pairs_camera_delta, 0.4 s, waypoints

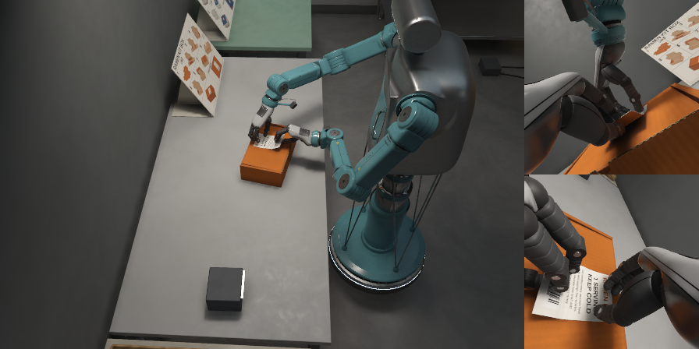R -3 -153 1960, 0 66 75, -72 52 -46, 27, tips 16 27 125, 21 69 126, 4 69 126. L 69 -137 1936, -71 32 63, 68 54 50, 0, tips 15 -38 124, 21 -52 125, 4 -55 125. Base. Camera 1485, -2 -65 -76

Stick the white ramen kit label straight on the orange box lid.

R: position x=+2 y=+5 z=+11 rotation rx=-0.1 ry=+0.1 rz=+0.1 grip=+10 thumb thumb_x=-2 thumb_y=-9 thumb_z=+0 index index_x=+0 index_y=+1 index_z=-1 middle middle_x=+0 middle_y=+1 middle_z=-1 | L: position x=-1 y=+1 z=+1 rotation rx=+0.0 ry=+0.2 rz=+0.1 grip=+33 thumb thumb_x=+0 thumb_y=+20 thumb_z=+0 index index_x=+0 index_y=-17 index_z=+0 middle middle_x=+0 middle_y=-15 middle_z=+0 | base forward=+0 left=+0 turn_left=+0.0
